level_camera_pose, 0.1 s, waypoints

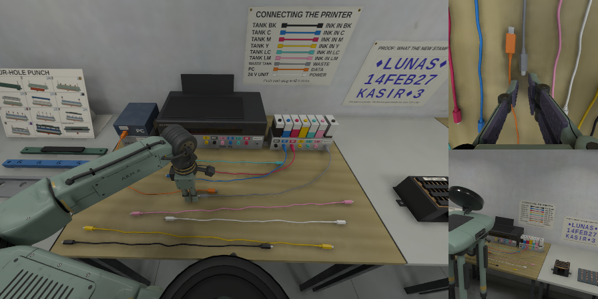R -112 551 333, 0 100 0, 2 0 -100, 17. Base. Head 0 45. Camera 569, 0 71 71, 100 0 0
R472638333500600500502500400017 B500500500 E500500

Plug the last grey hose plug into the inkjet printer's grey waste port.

R481638333500600500502500400017 E502500
